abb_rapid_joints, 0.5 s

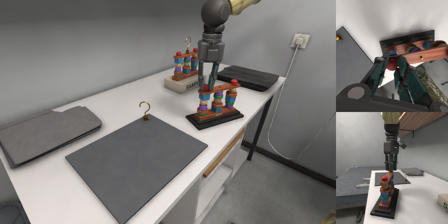R joints 124 47 51 119 -75 -68 124, 640 -206 951, 0 0 -100, -89 -46 0, 23. Torso joints 613. Camera 457 412 1204, 41 -75 -52, -87 -49 1
MoveAbsJ [123.9,47.1,50.7,119.0,-75.4,-68.5,124.0], vmax, fine, tool0;
g_MoveTo 22.8;
Set_torso [612.6];

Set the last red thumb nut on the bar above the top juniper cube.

MoveAbsJ [125.2,46.2,48.8,118.8,-74.3,-67.1,146.2], vmax, fine, tool0;
g_MoveTo 12.1;
Set_torso [611.7];
